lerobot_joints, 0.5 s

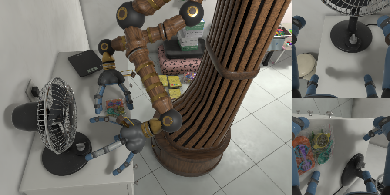R joints -85 39 95 75 5 -82 -59, 522 263 849, -6 71 -71, 66 56 50, 182, tips 0 -101 179, 101 0 179, 0 101 179, -101 0 179. L joints -18 54 136 103 14 -95 11, 551 501 901, 87 -1 -50, 34 -71 61, 195, tips 0 110 179, 110 0 179, 0 -110 179, -110 0 179. Torso joints 562. Camera 435 960 1671, -6 -67 -74, -100 9 1
{"right_j1.pos": -84.9, "right_j2.pos": 38.6, "right_j3.pos": 95.0, "right_j4.pos": 74.8, "right_j5.pos": 5.5, "right_j6.pos": -82.4, "right_j7.pos": -58.7, "right_grip.pos": 93, "right_thumb_x.pos": 0.0, "right_thumb_y.pos": -100.6, "right_thumb_z.pos": 178.7, "right_index_x.pos": 101.5, "right_index_y.pos": 0.0, "right_index_z.pos": 179.2, "right_middle_x.pos": 0.0, "right_middle_y.pos": 101.5, "right_middle_z.pos": 179.2, "right_ring_x.pos": -101.5, "right_ring_y.pos": 0.2, "right_ring_z.pos": 179.2, "left_j1.pos": -17.9, "left_j2.pos": 54.1, "left_j3.pos": 135.6, "left_j4.pos": 102.7, "left_j5.pos": 14.1, "left_j6.pos": -95.3, "left_j7.pos": 10.8, "left_grip.pos": 100, "left_thumb_x.pos": 0.0, "left_thumb_y.pos": 109.6, "left_thumb_z.pos": 178.8, "left_index_x.pos": 109.7, "left_index_y.pos": -0.3, "left_index_z.pos": 178.6, "left_middle_x.pos": -0.2, "left_middle_y.pos": -110.1, "left_middle_z.pos": 178.9, "left_ring_x.pos": -109.7, "left_ring_y.pos": -0.3, "left_ring_z.pos": 178.8, "t1.pos": 561.7}

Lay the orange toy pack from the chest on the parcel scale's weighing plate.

{"right_j1.pos": -84.5, "right_j2.pos": 38.1, "right_j3.pos": 95.1, "right_j4.pos": 74.3, "right_j5.pos": 5.9, "right_j6.pos": -82.3, "right_j7.pos": -59.2, "right_grip.pos": 84, "right_thumb_x.pos": 0.0, "right_thumb_y.pos": -91.7, "right_thumb_z.pos": 180.3, "right_index_x.pos": 86.9, "right_index_y.pos": 0.0, "right_index_z.pos": 180.7, "right_middle_x.pos": 0.0, "right_middle_y.pos": 86.9, "right_middle_z.pos": 180.7, "right_ring_x.pos": -86.8, "right_ring_y.pos": 0.4, "right_ring_z.pos": 180.7, "left_j1.pos": -17.9, "left_j2.pos": 54.1, "left_j3.pos": 135.6, "left_j4.pos": 102.7, "left_j5.pos": 14.0, "left_j6.pos": -95.3, "left_j7.pos": 10.8, "left_grip.pos": 100, "left_thumb_x.pos": 0.0, "left_thumb_y.pos": 109.5, "left_thumb_z.pos": 178.8, "left_index_x.pos": 110.1, "left_index_y.pos": -0.3, "left_index_z.pos": 178.5, "left_middle_x.pos": -0.2, "left_middle_y.pos": -109.3, "left_middle_z.pos": 178.8, "left_ring_x.pos": -109.9, "left_ring_y.pos": -0.1, "left_ring_z.pos": 178.2, "t1.pos": 561.6}
